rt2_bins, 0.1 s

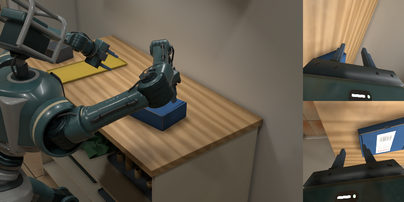R 499 -160 170, 20 4 -98, -20 98 -1, 50. L 495 229 168, 76 9 -65, 64 8 76, 50. Base. Camera -385 -1276 964, 51 70 -50, 81 -59 0

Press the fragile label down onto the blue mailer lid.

0 128 128 128 128 128 128 138 128 128 128 128 128 128 138 128 128 128
